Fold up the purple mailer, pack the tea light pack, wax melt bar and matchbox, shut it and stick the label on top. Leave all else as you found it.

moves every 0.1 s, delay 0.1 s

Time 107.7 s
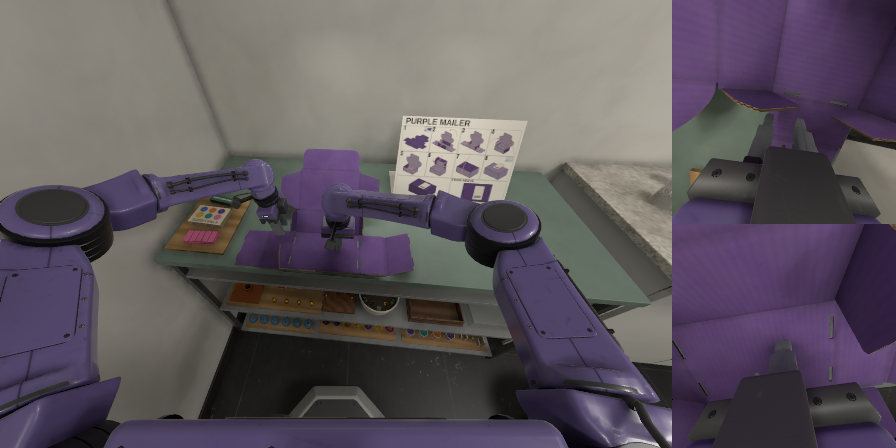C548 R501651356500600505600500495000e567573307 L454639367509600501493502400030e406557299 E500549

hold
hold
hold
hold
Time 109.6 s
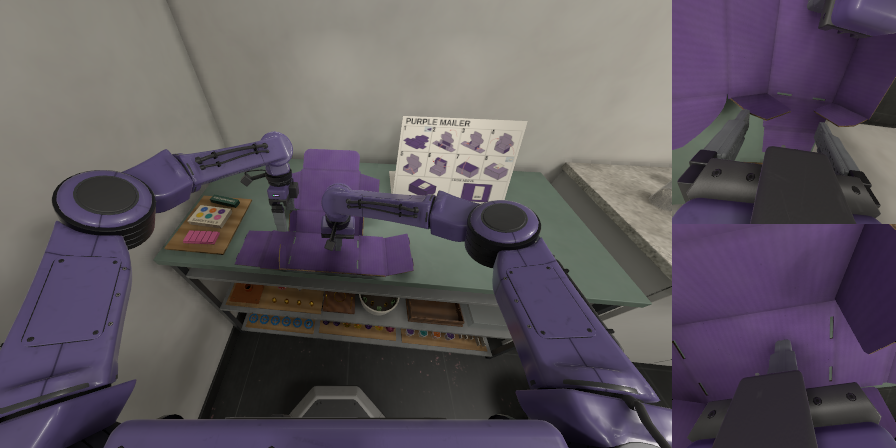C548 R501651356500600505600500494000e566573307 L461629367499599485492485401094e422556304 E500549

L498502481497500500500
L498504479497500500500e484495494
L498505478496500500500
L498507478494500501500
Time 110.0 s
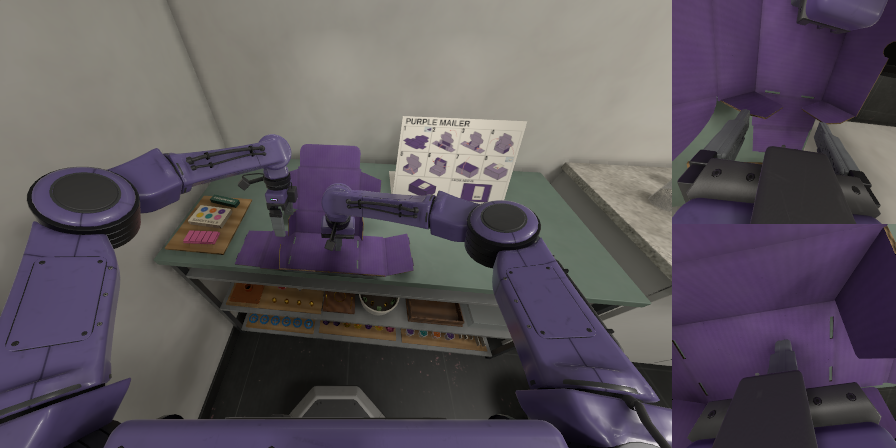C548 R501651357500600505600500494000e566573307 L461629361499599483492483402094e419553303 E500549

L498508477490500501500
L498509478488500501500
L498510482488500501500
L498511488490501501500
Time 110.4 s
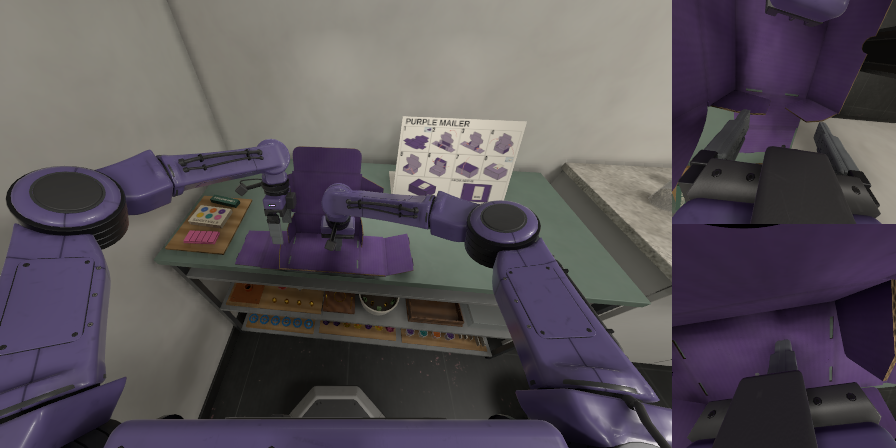C548 R501651357500600506600500494000e566573308 L460629353498597474493474404093e416552302 E500549

L498512493498501501500
L499514497506500500500
L499516499512500499500
L499516501514500499496
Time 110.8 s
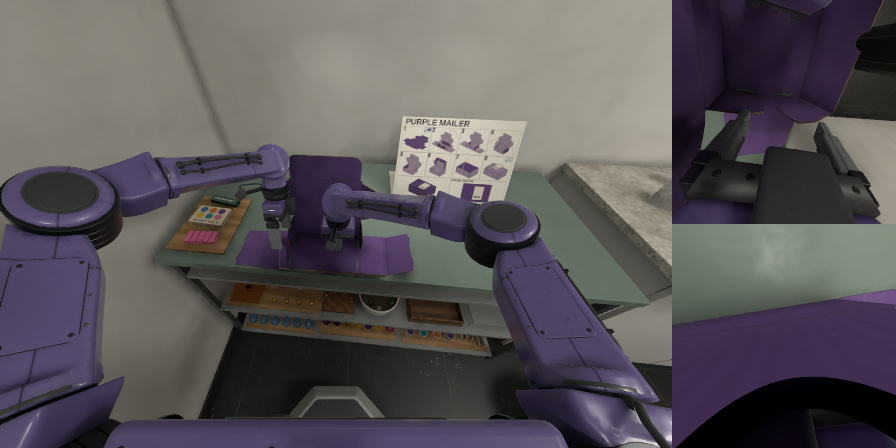C548 R501651357500600506600500494000e566573308 L460631351498598479493479403092e413551301 E500549

L499515505510500499500
L500514508505500500484e495506500
L501512510502500500500
L501512509502500500493
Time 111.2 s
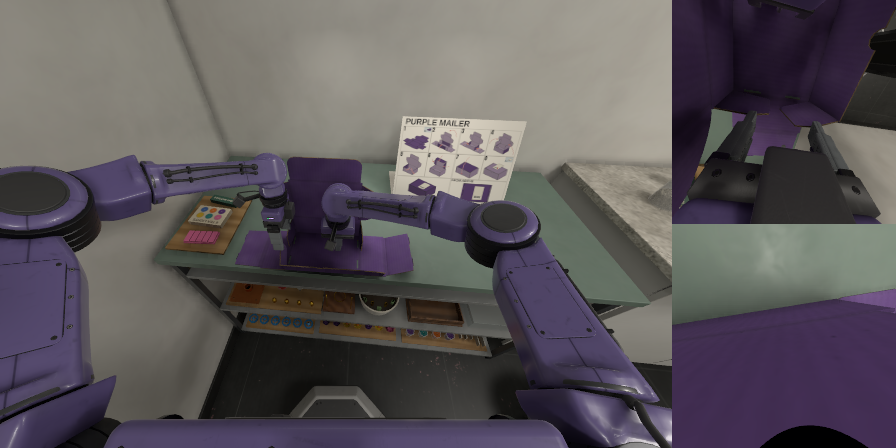C548 R501651357500600506600500494000e567573308 L460632352499599489492489401075e410550299 E500549

L501513508502500500500
L501513507503500500497
L501514506503500500500
L500513505503500500497
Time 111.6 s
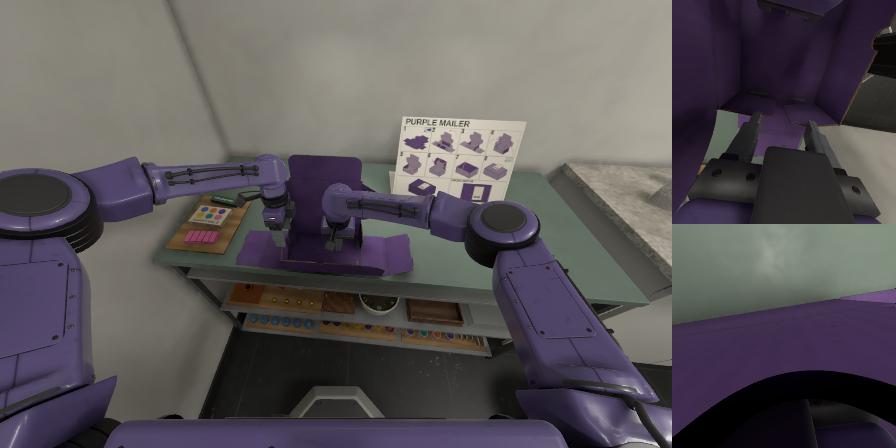C548 R501651357500600506600500494000e567573308 L461633354500600494493494400062e409551299 E500549

L500514505502500500500
L500514505502501500500
L500514505502501500500
L500515504502500500493
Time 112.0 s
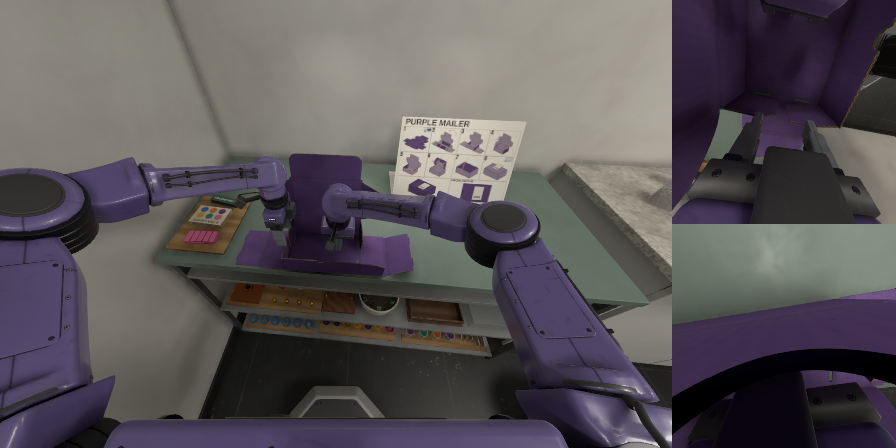C548 R501651357500600506600500494000e566573308 L461633355500600498492498400058e408550299 E500549

L500515504502500500500
L500514504502500500500
hold
hold
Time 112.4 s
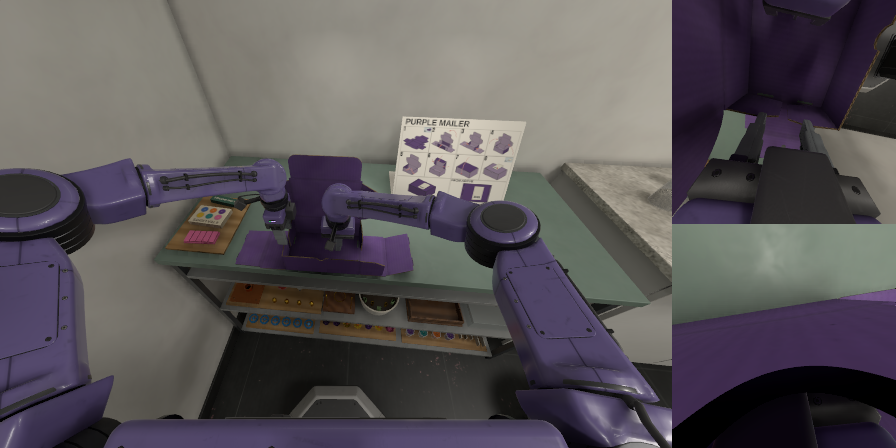C548 R501651357500600506600500494000e567573308 L461634356501600502492502400049e408550298 E500549

hold
R501488495497500500500e506493499
R502467492496501500500e510483498
R503446491e514471496
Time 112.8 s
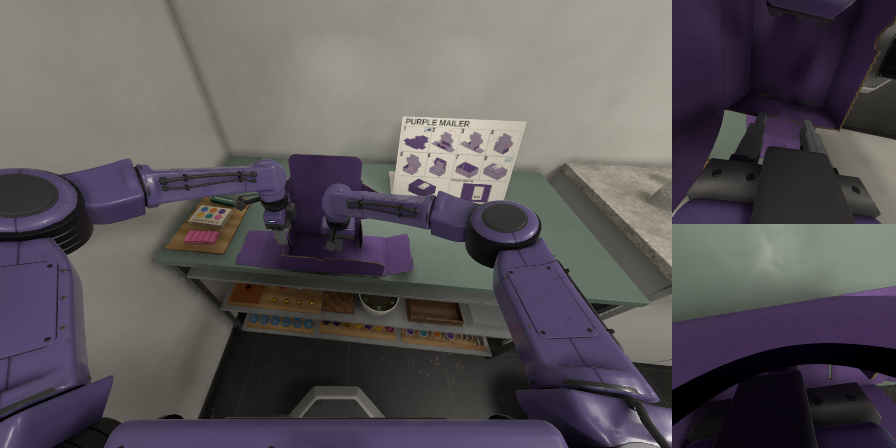C548 R502648355500600504600500494000e568571307 L461633356501600502492503400049e407550298 E500549

R505439490497502500500e515466494
R512445483497502501500e524466491
R520454474497502502500e534470488
R530470465497501503500e548478483
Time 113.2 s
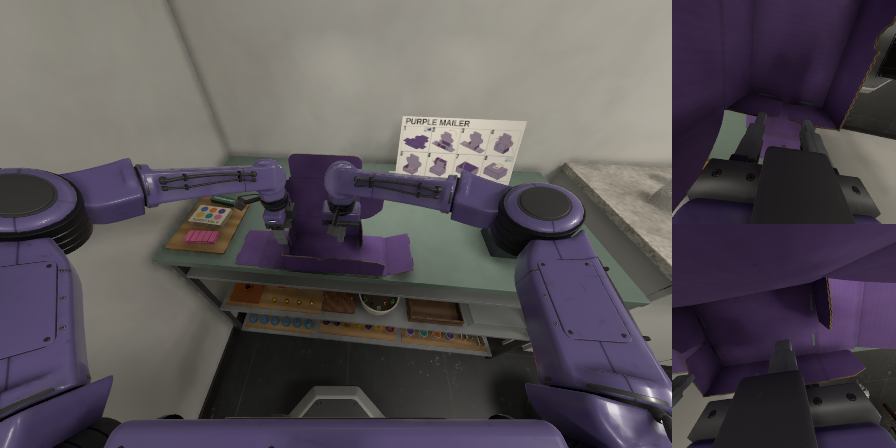C548 R504630351499600502600501492000e572563306 L461633356501600502492503400049e407550298 E500549

R537483459498500503500e555486479
R541494456499500504500e560493474
R543500455499500505500e560499470
R543510457499500506500e561508466
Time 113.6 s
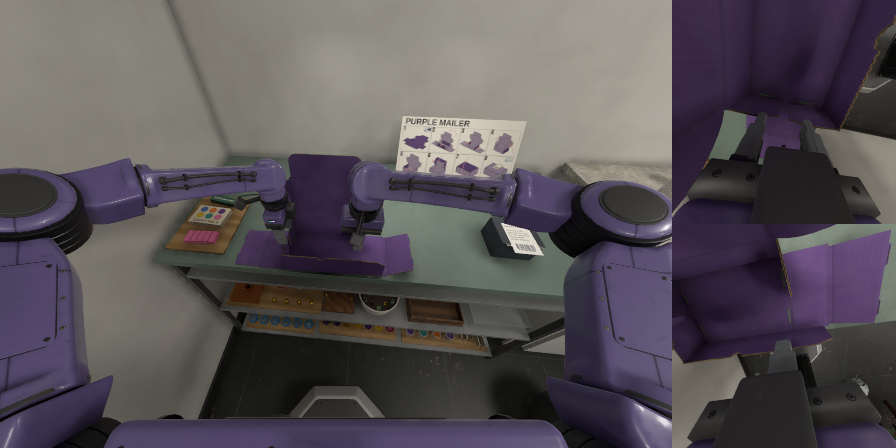C548 R515624336495600502600505492000e589557299 L461633356501600502492503400049e407550298 E500549

R541521462499500507500
R532537473499500506500
R522548486499500504500
R511544499e511522495
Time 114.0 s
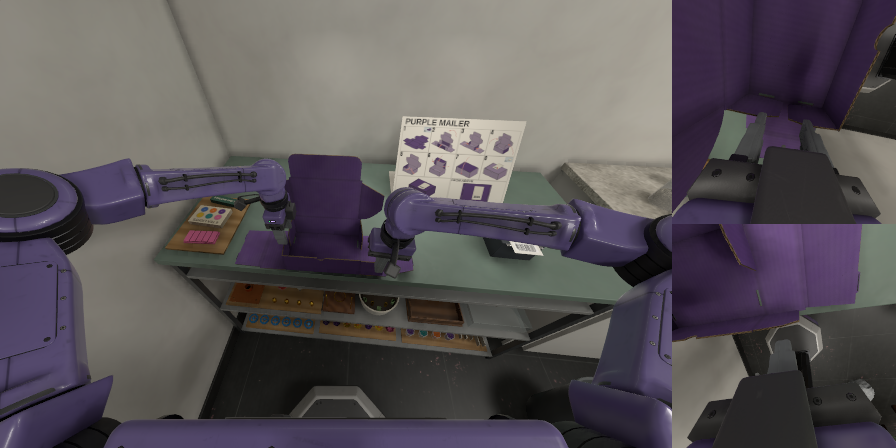C548 R528633323487599503599514492000e610563287 L461633356501600503492503400049e407550298 E500549

R505532509e503518501
R501517519499500500500
R500508529
R495504535
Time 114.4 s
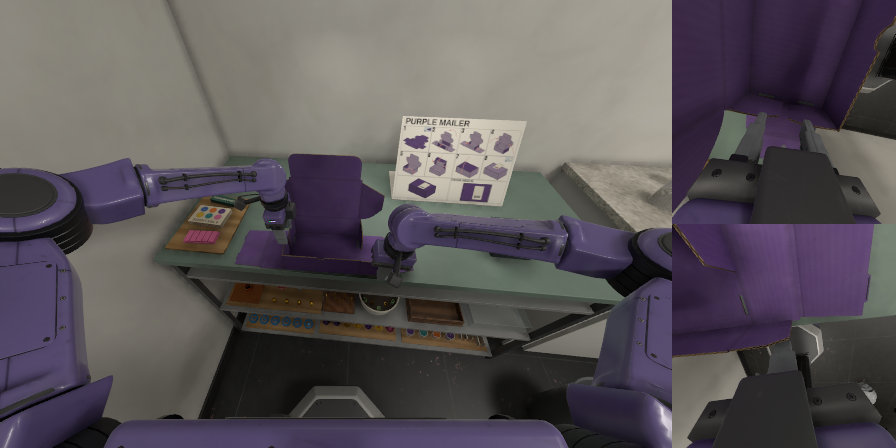C548 R530641327486599502599514492000e609567288 L461633356501600503492503400049e407550298 E500549

R490502536
R483503534
R477503530e473504520
R471505526500500501500e473506519
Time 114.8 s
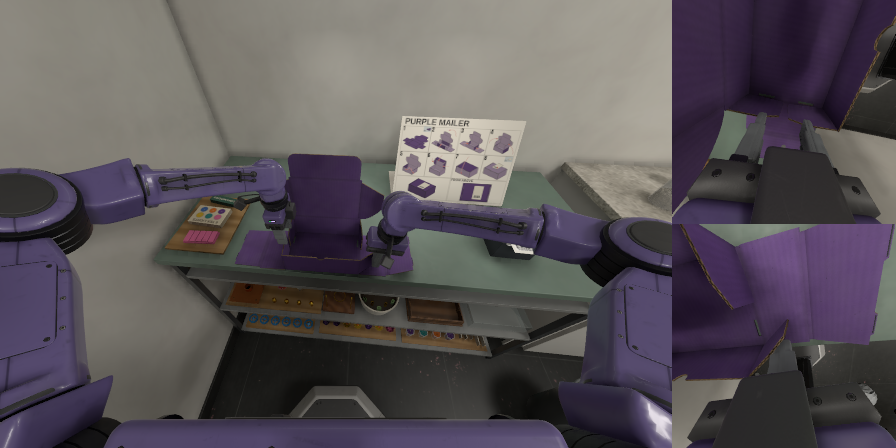C548 R526641338486599502599514492000e602567294 L461633356501600503492503400049e407550298 E500549

R468506521500500502500e474507517
R466508513500500504500e477506514 L499514501498500501500
R464508506501500505500e481508511
R465508496501500505500
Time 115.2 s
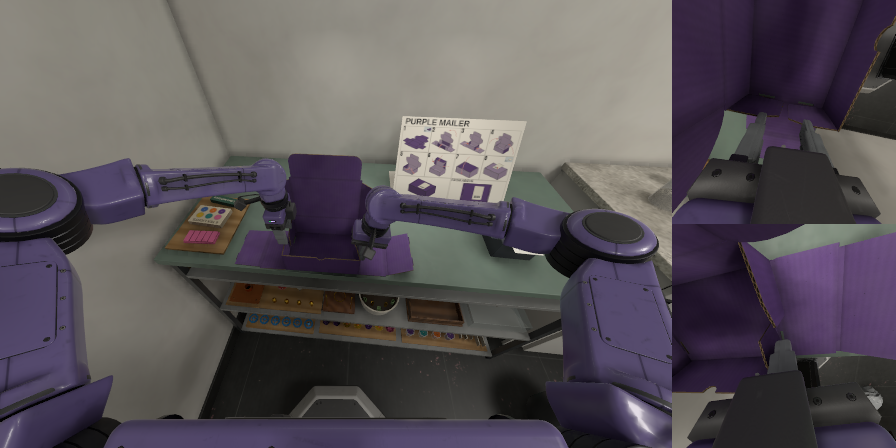C548 R515643342483599502598517492000e594570299 L461633356501600503492503400049e407550298 E500549

R468508490500500504500
R477507488
R488504492
R510498507500500499500
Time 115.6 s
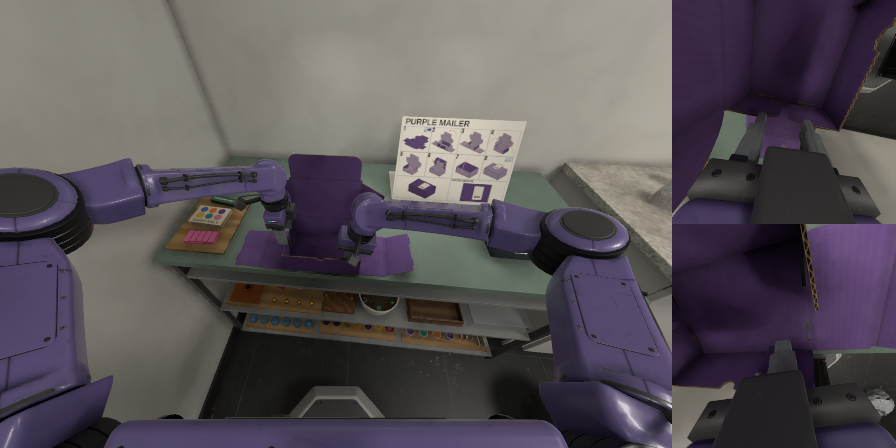C548 R507645339480598502598520492000e591571301 L461634356501600503492503400049e407550298 E500549

R530492521500500497500e514497493
R549487524500500495500e523495488
R559485519499500495500e530494483
R563486511498500497500e535493478
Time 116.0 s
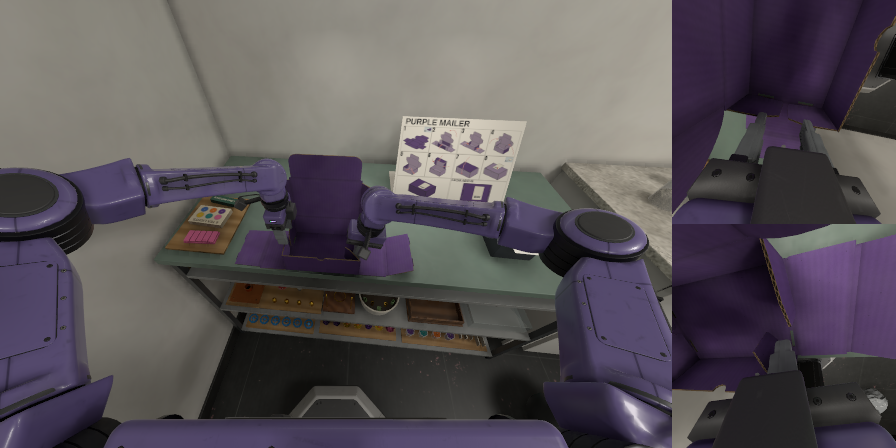C548 R520641344484599502598516492000e597569298 L461633356501600502492503400049e407550298 E500549

R564487507496500500500e539496473
R563488505493499503500e537501472
R563488504491498506500e534505472
R562493503489497508500
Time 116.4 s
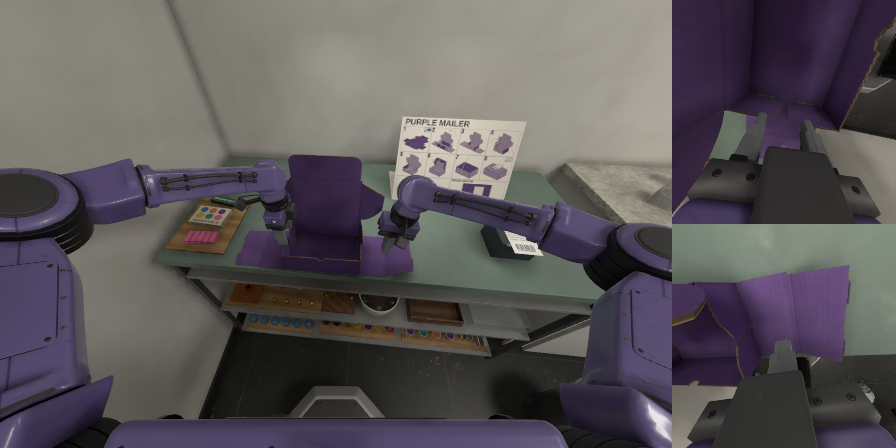C548 R541636345481598497598518492000e609569289 L461634356501600503492503400049e407550298 E500549

R560501503488497510500
R552519503489497510500
R540534504491498509500
R524537504494499507500
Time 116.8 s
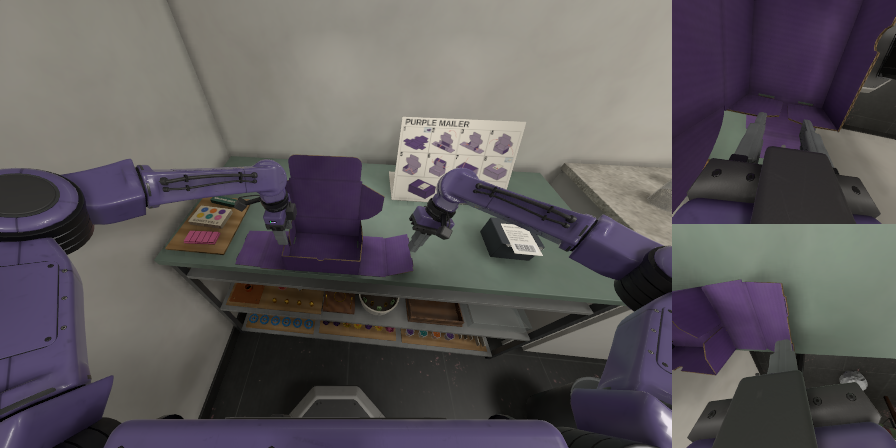C548 R557638345471595486596528493000e615571283 L461634356501600503492503400049e407550298 E500549

R510530504
R502518503499500502500
hold
hold
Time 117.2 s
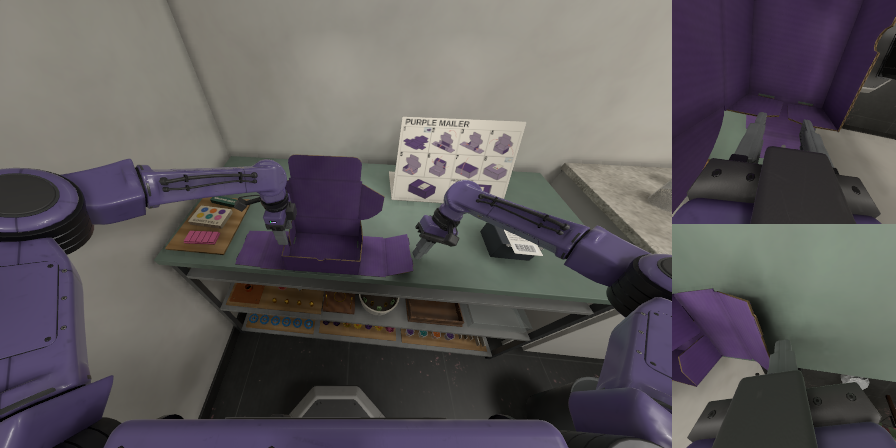C548 R561647345467593482594532492000e615576283 L461634356501600503492503400049e407550298 E500549

hold
R499501503500500500500
hold
R493499504e498503502
R483496506
R474490507499500499500
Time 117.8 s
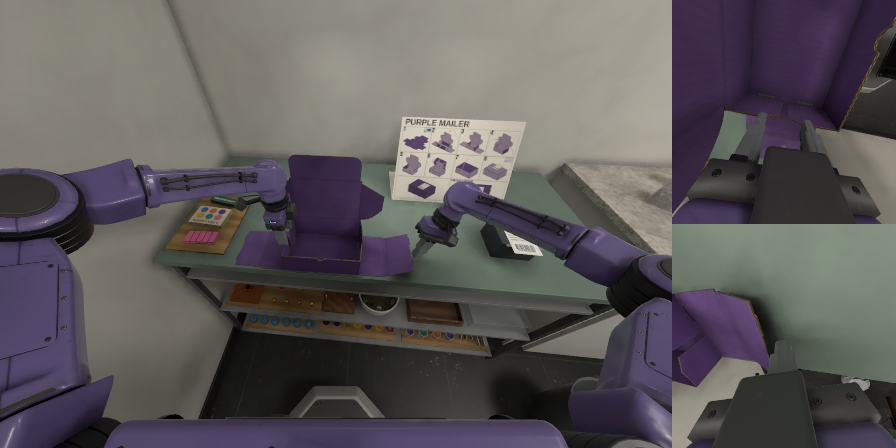C548 R560647345467593483594533492000e615576283 L461634356501600503492503400049e407550298 E500549

R469485507500500498500
R467482506501501497500
R466484505502501495500 L498514502
R467485505503501494500e486491513
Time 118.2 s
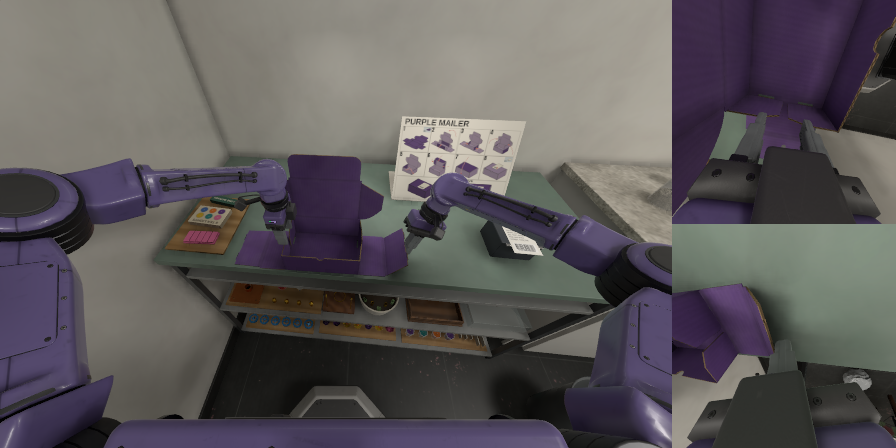C548 R550640347470594484595529492000e611573287 L462634356501600503492503400049e407550298 E500549

R467485505504501493500
R468485506504501492500
R469483506505501491500
R470482505505501489515
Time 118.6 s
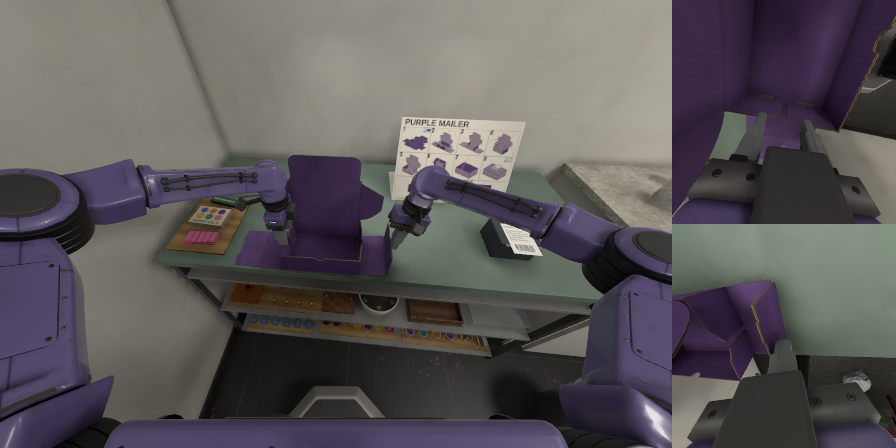C548 R539635348478597489597521492000e605569292 L461634356501600503492503400049e407550298 E500549

R471481505505501487500
R470483505506501486540
R469487505508501486500e467480515
R466493506509501488529e469486513
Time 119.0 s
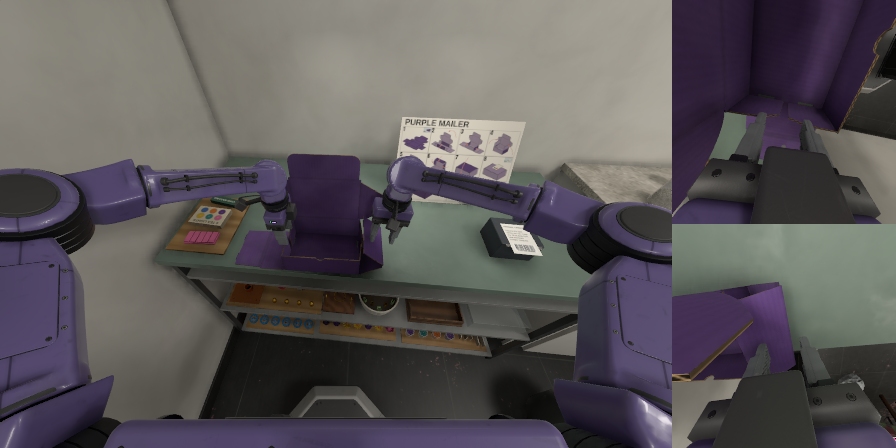C548 R531629348491600495599508491049e598563296 L462634356501600503492503400049e407550298 E500549

R465500506508500492500
R464507506506500497506
R465515505
R470517505
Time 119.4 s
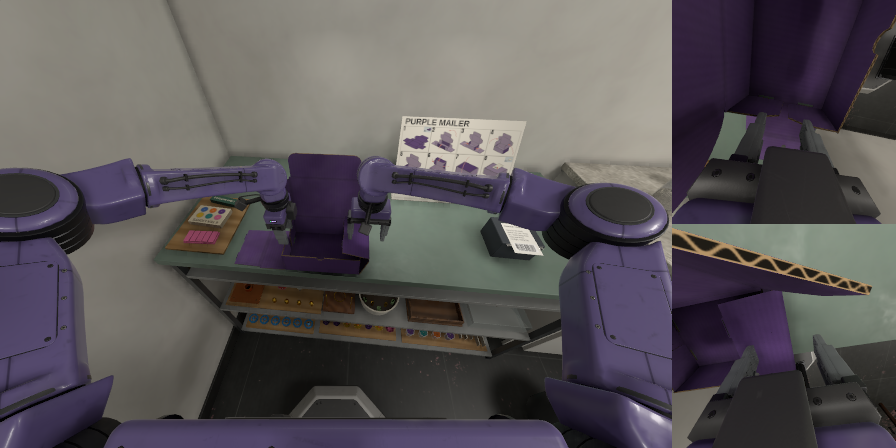C548 R518629349500600505600500491080e586559301 L462633356501600503492503400049e407550298 E500549

R478516504500500500500
R487516505501500500496e491510505
R494520506504500500500
R502524509508500499500
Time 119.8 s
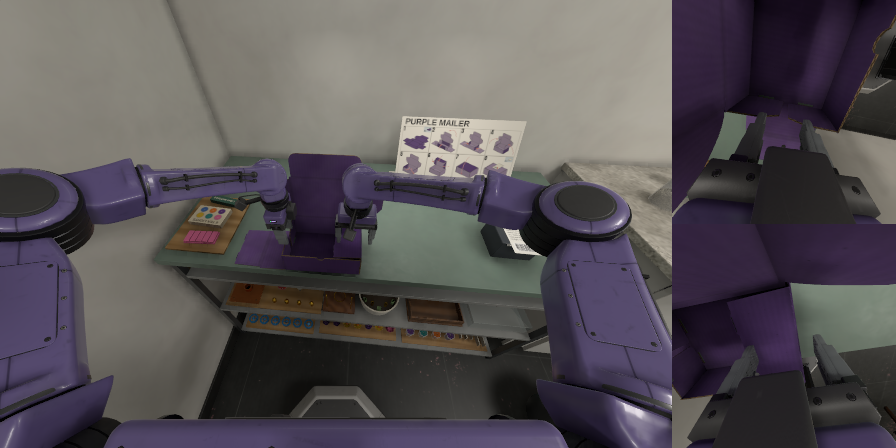C548 R513634350500600507600500491076e582561303 L462633356501600503492503400049e407550298 E500549

R511523511512500499500
R515522514516500498500
R512521515518500498500
R508522516519500498494e508506498
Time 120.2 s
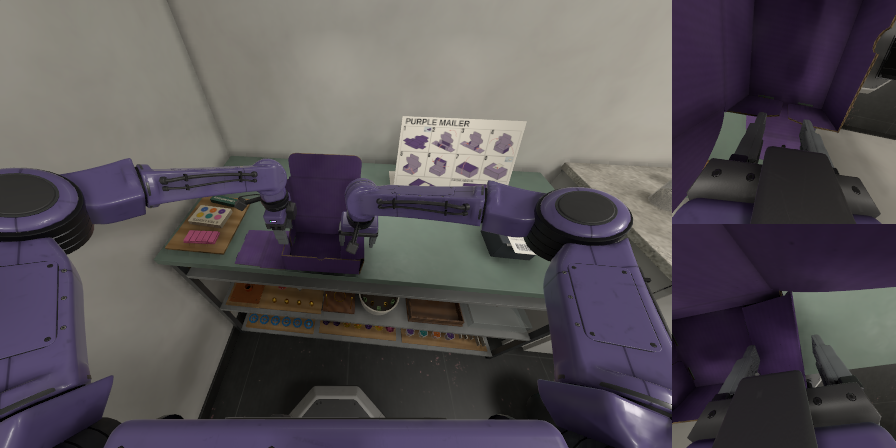C548 R516639353501598520600501491076e584562303 L462633356501600503492503400049e407550298 E500549

R507524517519500498500e504508500
R505519514516500498475e504508500
R503511510511500499500
R502505506505500499500
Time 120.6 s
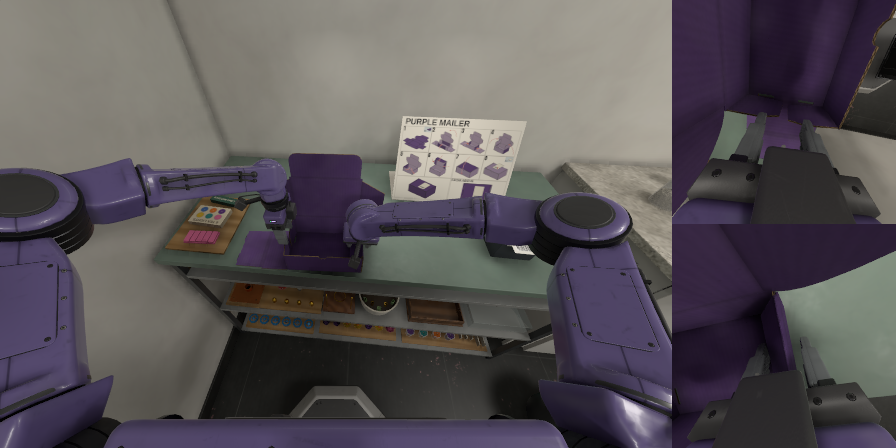C548 R518646357503591541600501491046e587565302 L462634356501600503492503400049e407550298 E500549

hold
hold
hold
R501503504499500499482
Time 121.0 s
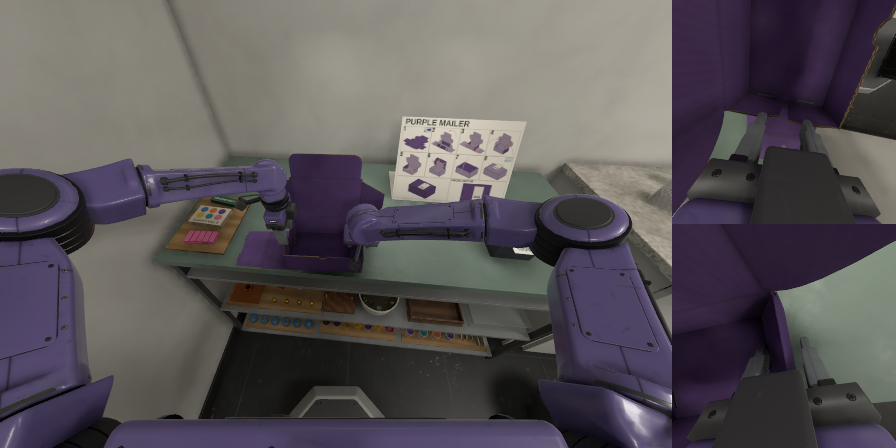C548 R518646357503590543600501492046e587565302 L462634356501600503492503400049e407550298 E500549

hold
hold
L498513501498500501497
R501502503500501499490
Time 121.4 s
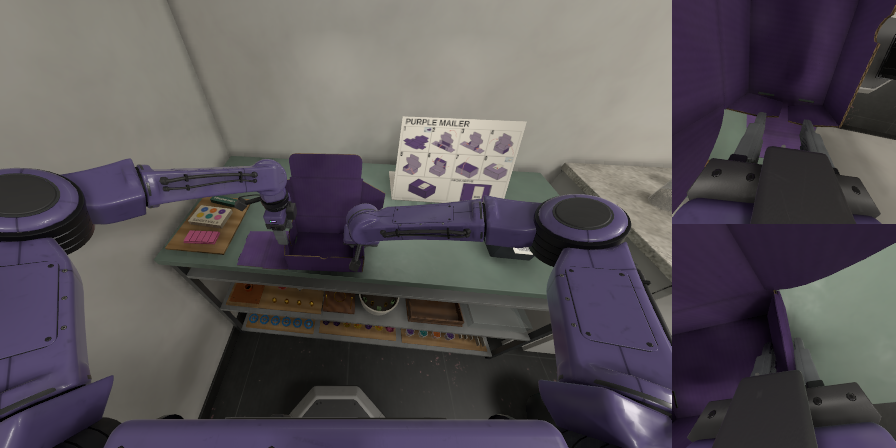C548 R518646357503591542600501492029e587565302 L462634356501600502492503400050e407550298 E500549

R501502503500501499490
R499502503500501499490
R499501503500500499490
R498502503500500499492
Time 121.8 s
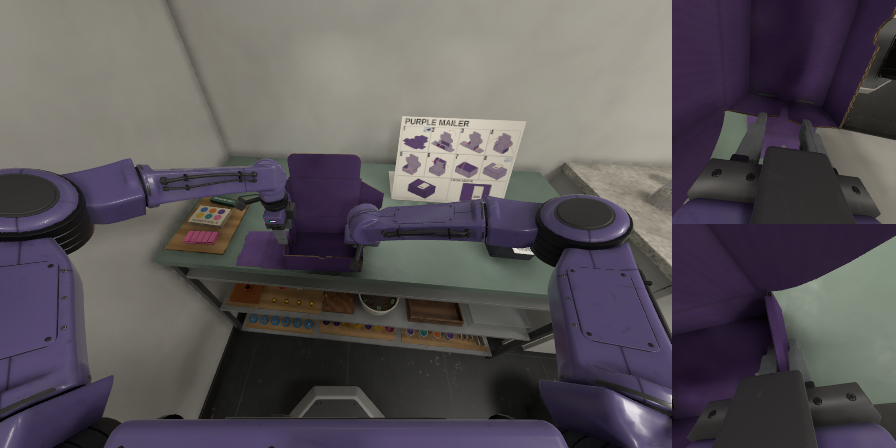C548 R518646357503591542600501492016e587565302 L461634356501600502493503400048e407550298 E500549

R498501502500500499492
R497501503500501500493
R497501503500501500493
R497502503500501500493
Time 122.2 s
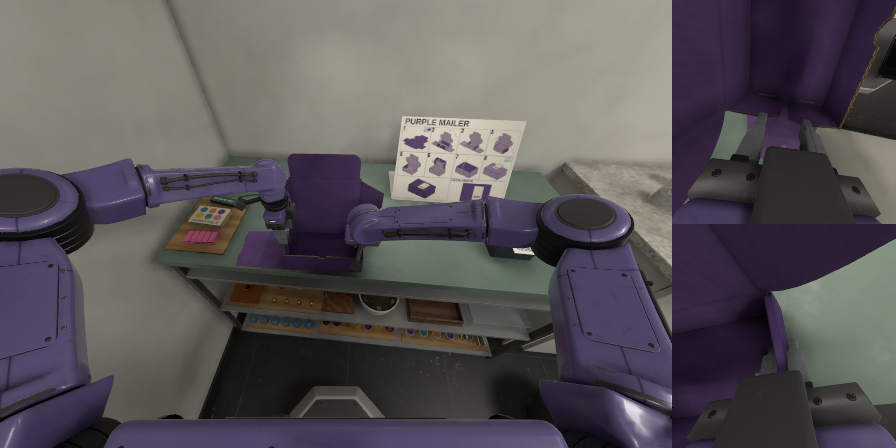C548 R519646357503591542600500493014e587565302 L461634356501600503493503400048e407550298 E500549

hold
hold
R499506502500502498508
R502511502499502496500
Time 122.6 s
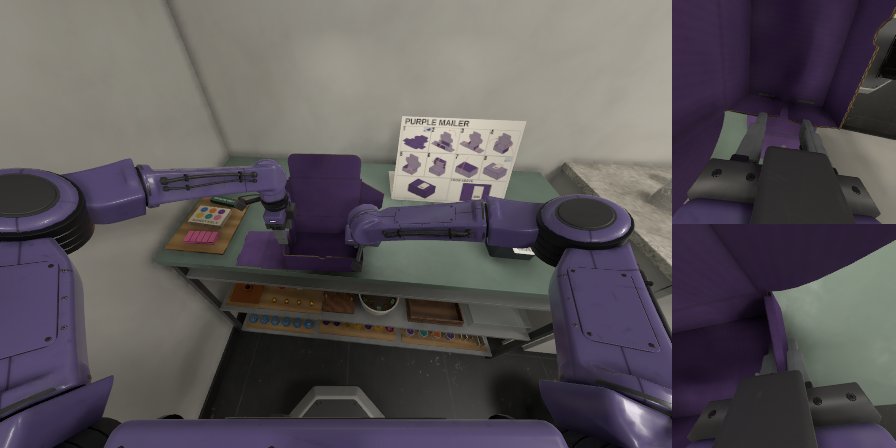C548 R519647357503591542600500493013e587565302 L461634356501600503493503400048e407550298 E500549

R503515502 L497513500
R504520502499501497508
R504522502499501498508
R504521502
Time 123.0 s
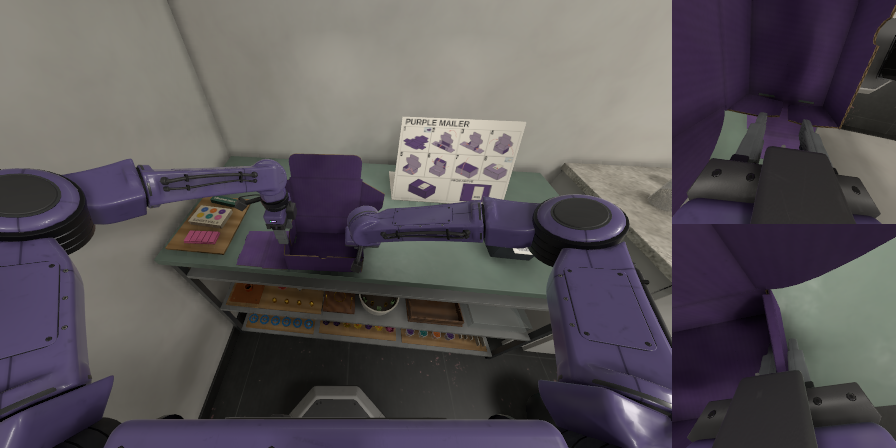C548 R519649357505591542600498493015e587565303 L462634356501600503492503400048e408550298 E500549

R504521503
R504521503
R504520504502501498508
hold
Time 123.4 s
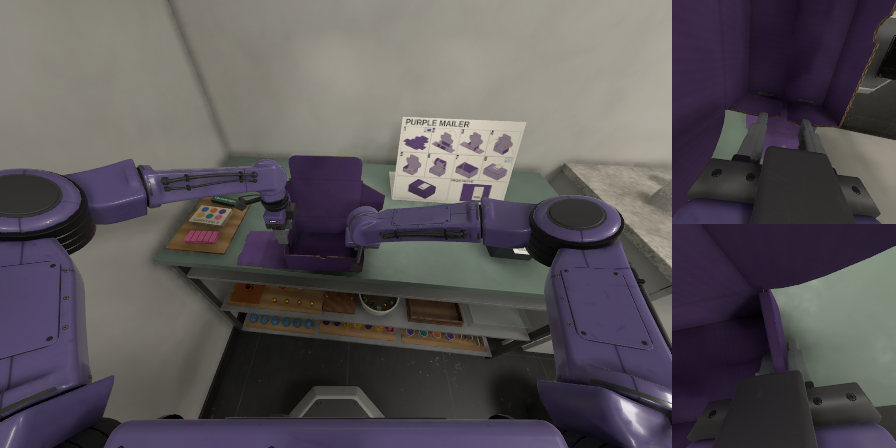C548 R520650357505591540600498492015e586566303 L461634357501600502493502400046e408550299 E500549

R504518504
L499513501499500501503
hold
hold
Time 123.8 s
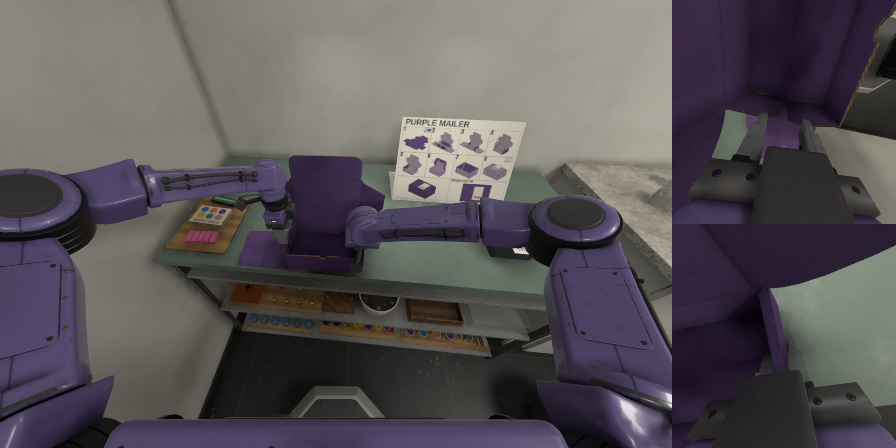C548 R520650357505592540600498492015e586566303 L461634357501600502493502400047e408550299 E500549

hold
L500513501
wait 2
R500512505503500500490 L504512501
R496508505503500502500e499506501 L506509501499499501491
R495507505e499506501 L498499501499491501500
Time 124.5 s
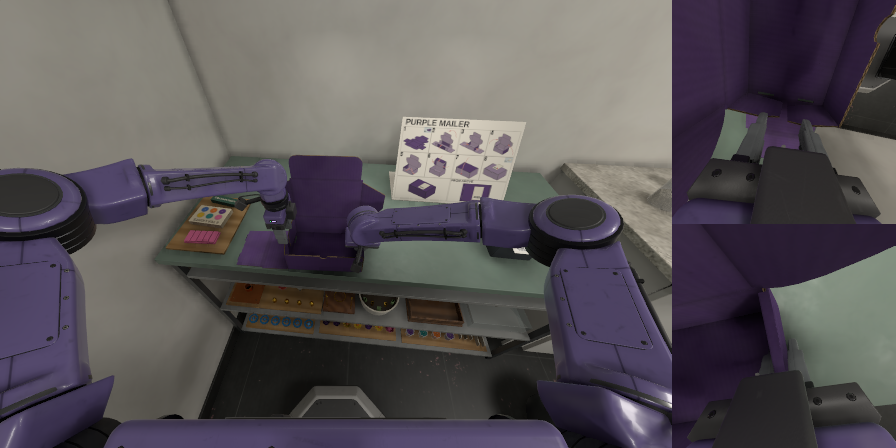C548 R519650357504592539600499492014e587566303 L462634356501600502493502400043e409550299 E500549

R496507505503501501493 L485489502499480500479
R497507505504501500493 L467485504499468500500
R498507503504501499493 L456488504499460499486
L451495504499455500500e481491485
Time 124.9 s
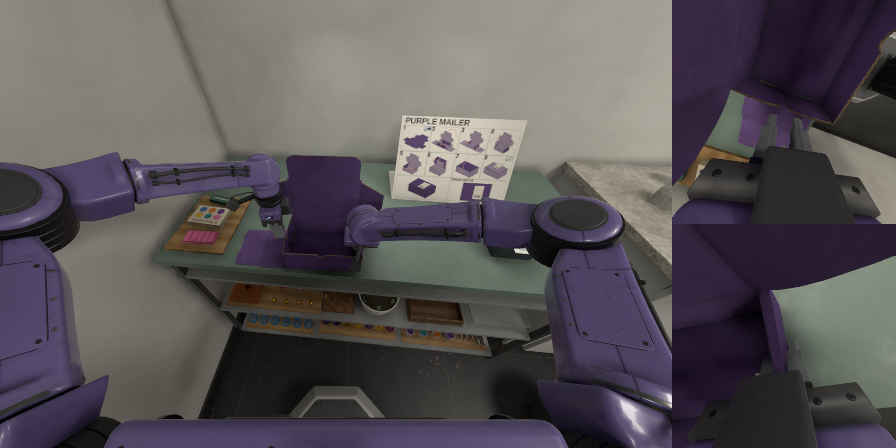C548 R518649356503592539600500493013e587566302 L454630356500600501523501403006e405546294 E500549

L451499505499453500494
L452505504499453500500
L455512504500453500500
R499507503 L457519503500454500500e490500493
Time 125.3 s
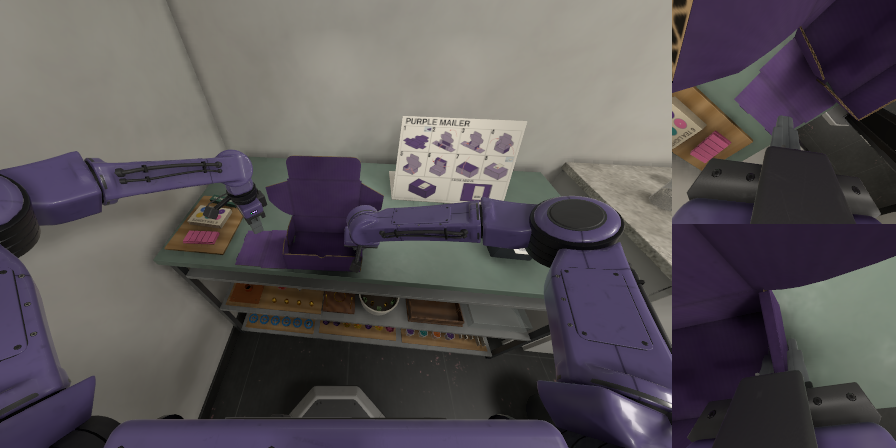C548 R518650356503592539600500493013e586566302 L438631357500600500570500429000e400544290 E500549

L459523503500453500500e492503496
L459526503500453500500e493505497
L461529503500454500500e496506500
L466536502500460500500e497511504
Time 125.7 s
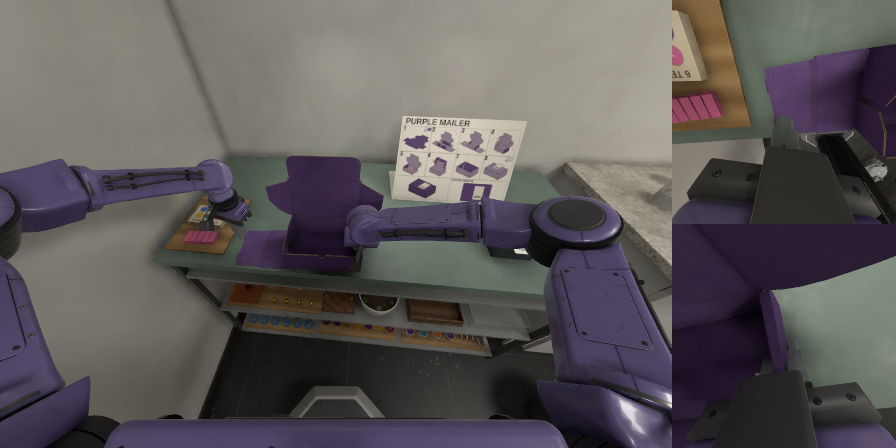C548 R518649356503592539600500493013e586566302 L425638357500600500597500475000e397545288 E500549

L473543502500468500500
L483541501500481500500
L491532502
L497518501500498500500
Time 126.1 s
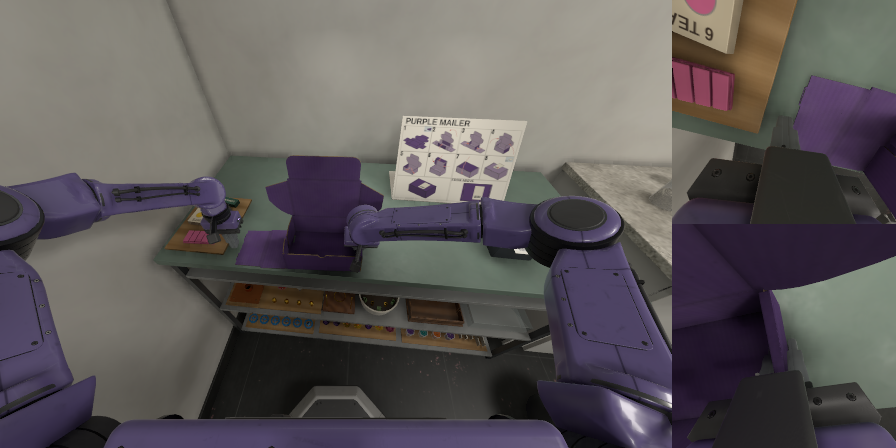C548 R518649356503592539600500493013e586566302 L418651358500600500600500504000e397550291 E500549

hold
hold
hold
L503503500
L506502500
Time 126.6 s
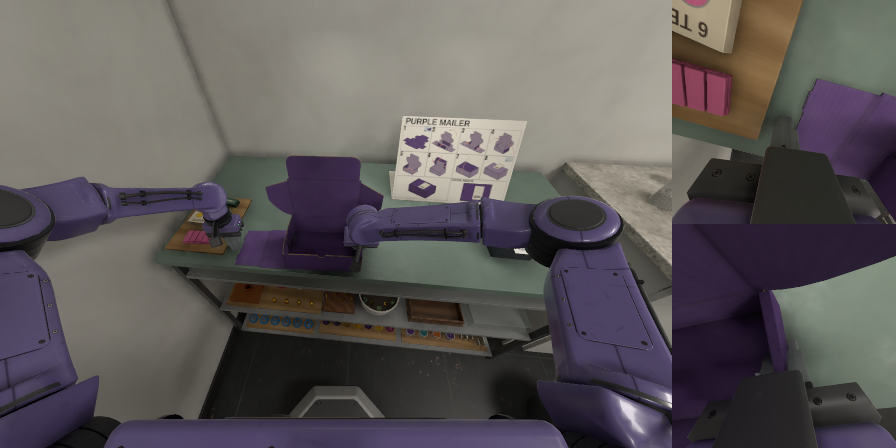C548 R518649357503592539600500493013e586566302 L417652358500600500600500505000e397550292 E500549

L509502500
L509502500500499500500
L506502501
L504502501
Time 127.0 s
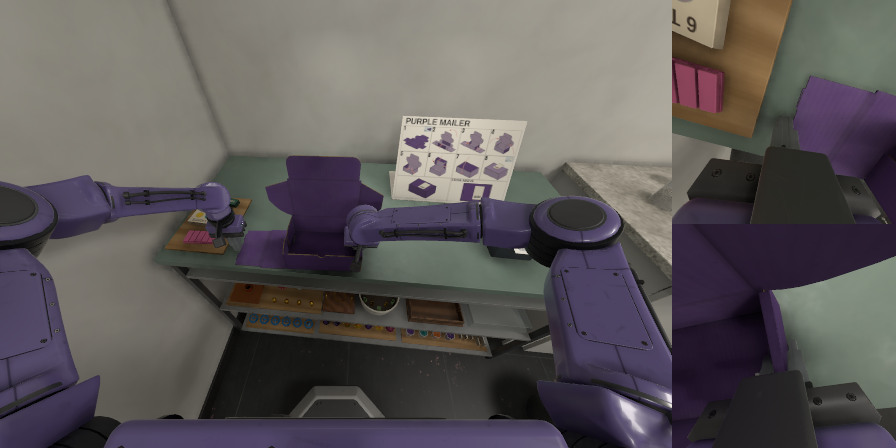C548 R518649357503592539600500493013e586566302 L420652357499600500600501505000e399549292 E500549

L505501501
L505500501499500499500
L505499501497500499500
L505497501495500499500
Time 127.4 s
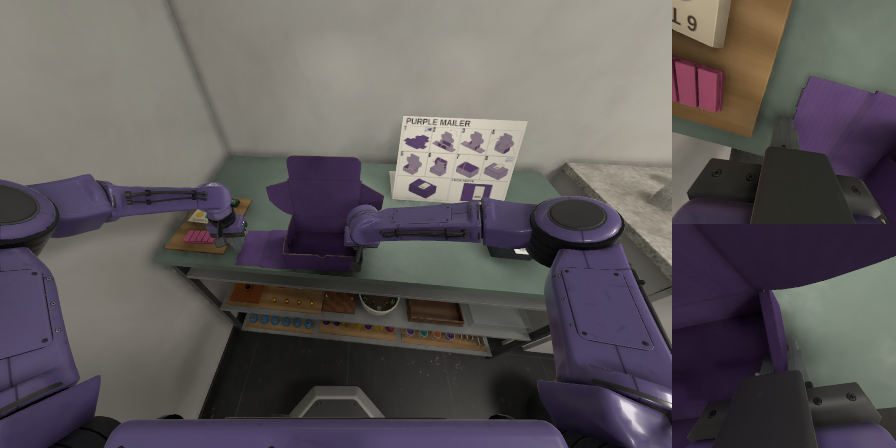C548 R519649356503592539600500493013e587566302 L420652357499600500600501505000e400549292 E500549

L505497501491500499500
L505497501487500500500
L505498500484500500500
L506498500484501500500
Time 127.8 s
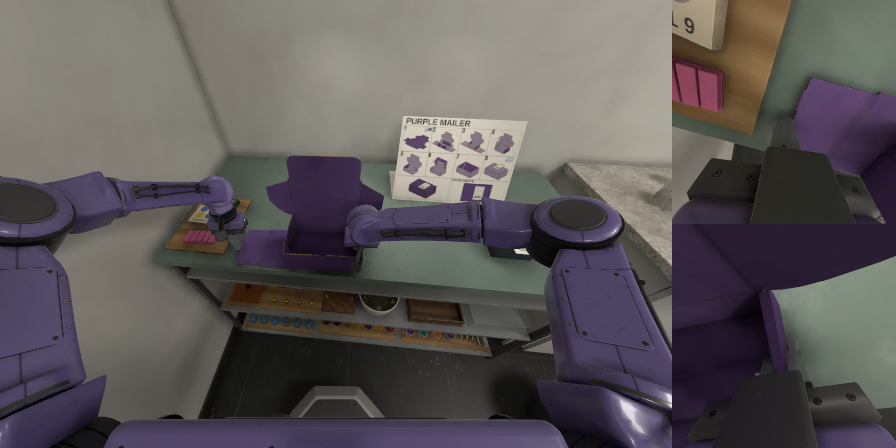C548 R519649356503592539600500493013e587566302 L420651357498599487600503505000e404552296 E500549

L507498500485502499500
L507498501487504497500
L508498501490509493500
L508498502493512489500
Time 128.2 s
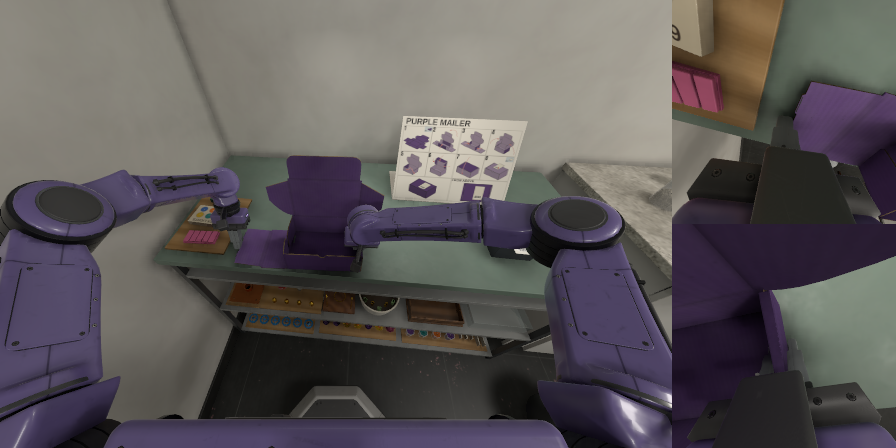C548 R519649356503592539600500493013e587566302 L420650357498596472600502500000e409557300 E500549

L508497502496511484500
L507497502498507482500
L507496501499504480500
L506497501499503481500
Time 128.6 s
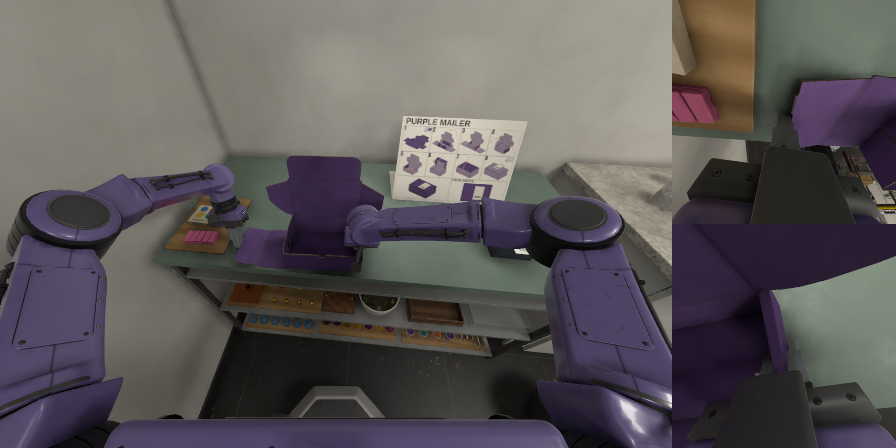C548 R519649356503592539600500493013e587566302 L421649358511594469598485490000e406561300 E500549

L506498501500503485500
hold
L505500501500501496500
hold
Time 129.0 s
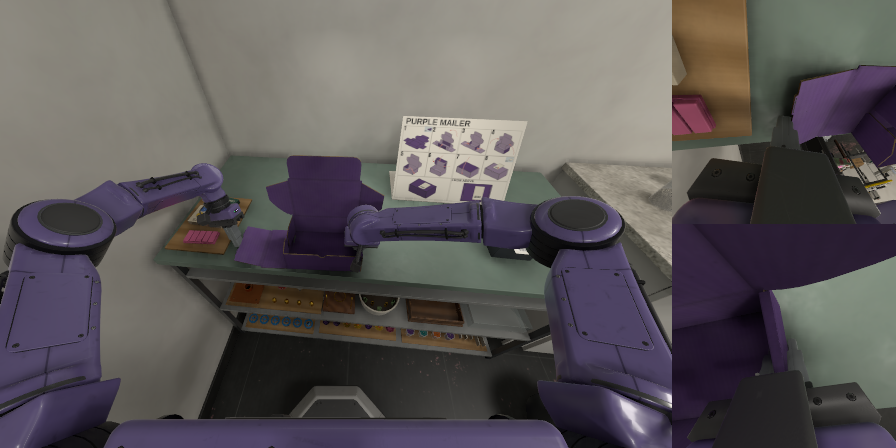C548 R519649356503592539600500493013e587566302 L422648358522592468596473488000e403564299 E500549

hold
hold
L509496499504496496500e485494490
L514490497507492494500
L522483497508491495500
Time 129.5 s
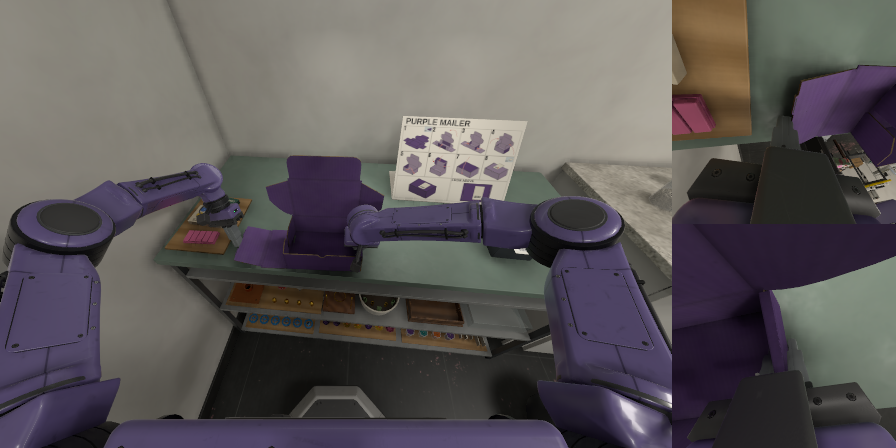C548 R518649356503592539600500493013e587566302 L422647357524593471596472490000e399562296 E500549

L529480496
L536481497504498501500
L539485498503499503500
L535485500505499505500
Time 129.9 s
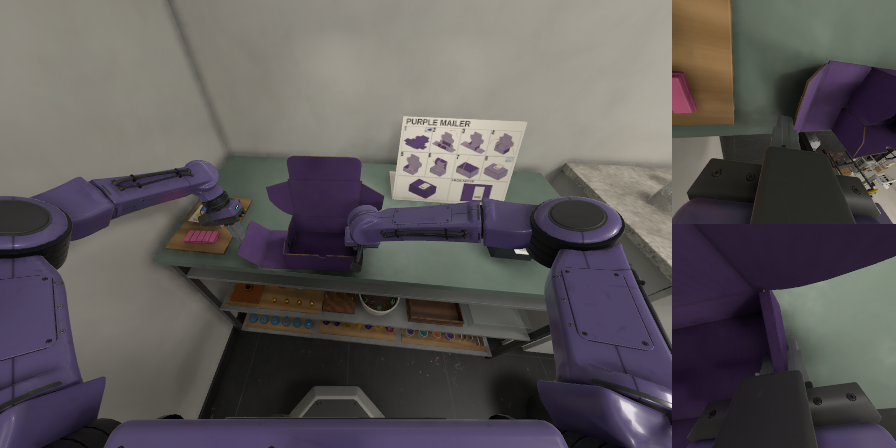C548 R518650357503592539600500493013e586566302 L430641356527594479596471495000e398555293 E500549

L533484499505499506500
L531482500506499508500
L531481500506499509514
L529480500507499511500e519475498
